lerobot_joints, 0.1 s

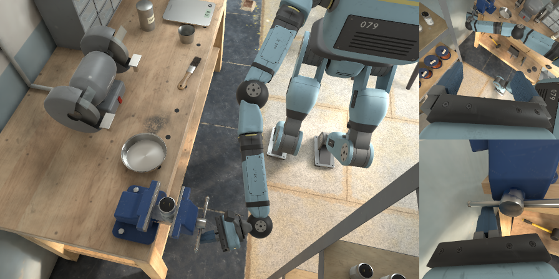R joints 69 19 -91 35 1 -81 -70, 855 -463 14, 40 -90 -15, -92 -40 0, 0. L joints 76 33 -39 122 -91 81 23, 474 81 435, 28 -76 -59, -90 -42 12, 94. Torso joints 279. Camera 1081 -416 978, -50 -9 -86, -21 98 2
{"right_j1.pos": 68.6, "right_j2.pos": 18.6, "right_j3.pos": -91.4, "right_j4.pos": 35.0, "right_j5.pos": 0.8, "right_j6.pos": -81.2, "right_j7.pos": -69.5, "right_grip.pos": 0, "left_j1.pos": 76.0, "left_j2.pos": 32.9, "left_j3.pos": -38.9, "left_j4.pos": 121.6, "left_j5.pos": -91.1, "left_j6.pos": 81.1, "left_j7.pos": 22.8, "left_grip.pos": 100, "t1.pos": 278.7}

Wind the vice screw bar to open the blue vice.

{"right_j1.pos": 71.1, "right_j2.pos": 19.0, "right_j3.pos": -93.0, "right_j4.pos": 35.8, "right_j5.pos": -2.8, "right_j6.pos": -80.8, "right_j7.pos": -70.1, "right_grip.pos": 0, "left_j1.pos": 76.2, "left_j2.pos": 32.8, "left_j3.pos": -38.9, "left_j4.pos": 121.9, "left_j5.pos": -91.1, "left_j6.pos": 81.2, "left_j7.pos": 23.2, "left_grip.pos": 100, "t1.pos": 278.8}
